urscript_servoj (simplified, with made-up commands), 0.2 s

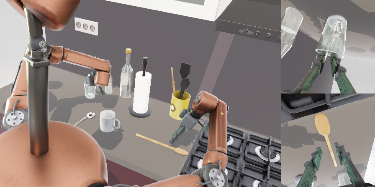R joints 76 39 -37 63 -93 103 111, 661 -90 77, -10 36 -93, -96 -27 0, 40. L joints 115 74 -120 90 -125 83 -69, 672 575 110, 33 81 -49, -93 38 0, 17. Torso joints 327. Camera -228 -565 897, 67 54 -51, 66 -74 8
right: servoj([1.3325, 0.6745, -0.6419, 1.0974, -1.6233, 1.8025, 1.9362])
right: rq_move(180)
left: servoj([2.0020, 1.2837, -2.0921, 1.5653, -2.1767, 1.4443, -1.2054])
left: rq_move(224)
set_torso([0.327])

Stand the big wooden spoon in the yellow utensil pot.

right: servoj([1.3160, 0.6694, -0.6467, 1.1072, -1.6299, 1.7868, 1.9375])
left: servoj([2.0205, 1.2878, -2.0884, 1.5822, -2.1693, 1.4647, -1.2091])
